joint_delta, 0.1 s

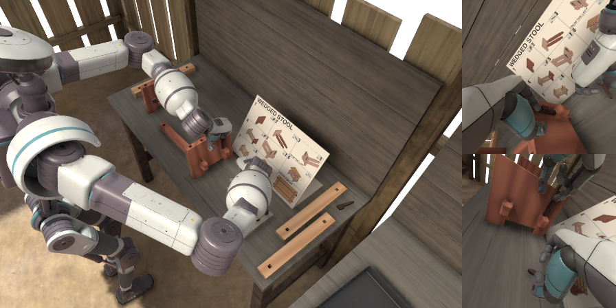R joints 83 65 -97 99 104 -35 -45, 616 -305 39, -1 0 -100, 44 90 0, 12, tips 24 36 134, 26 81 136, 9 54 93. L joints 94 9 -98 104 39 -103 89, 604 -143 172, 3 30 -95, -100 1 -3, 16, tips 22 -33 153, 23 -83 155, 9 -54 93. Torso joints 532. Base. Camera 53 -945 1323, 37 48 -79, 79 -61 0

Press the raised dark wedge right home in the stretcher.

R502499501498501498499501t500500500i500499500m500500500 L491499488486505516499499t499500500i501502500m500500500 T499 B500500500
